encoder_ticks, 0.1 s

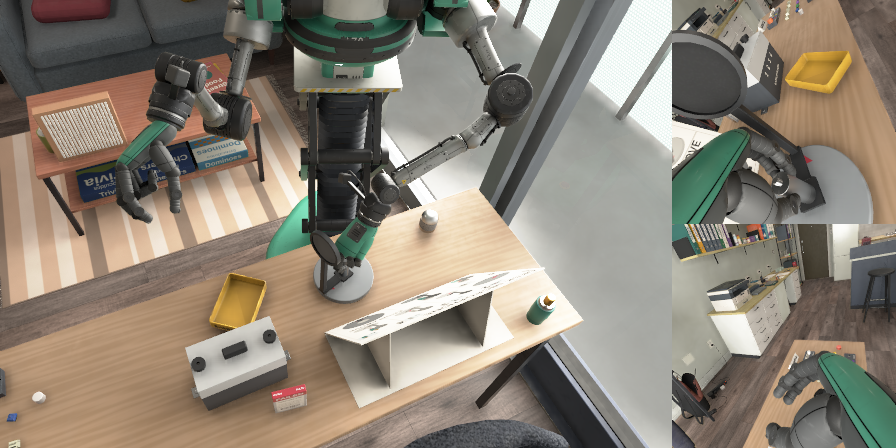R joints 47 13 6 102 -4 -90 70, 621 -347 496, 69 30 -66, 41 -91 1, 27, tips 15 26 125, 24 67 126, 7 68 126, -10 40 66, -21 39 59. L joints 70 27 -105 90 42 -36 44, 460 -22 82, -1 0 -100, -73 68 1, 16, tips 16 -31 124, 24 -63 125, 5 -62 125, -10 -42 57, -22 -42 51. Torso joints 364. Base. Camera 1107 -125 1109, -59 7 -80, 5 100 4
2579,2198,2117,3209,2004,1020,2846,27,15,26,125,24,67,126,7,68,126,-10,40,66,-21,39,59,2839,2354,858,3067,2530,1639,2553,16,16,-31,124,24,-63,125,5,-62,125,-10,-42,57,-22,-42,51,364,0,0,2048

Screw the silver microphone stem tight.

2579,2198,2117,3207,2004,1022,2846,28,15,26,124,24,67,126,7,69,125,-10,40,66,-21,39,59,2907,2336,772,3018,2770,1766,2278,2,17,-54,116,22,-52,121,5,-53,121,-11,-42,57,-21,-42,51,364,0,0,2048
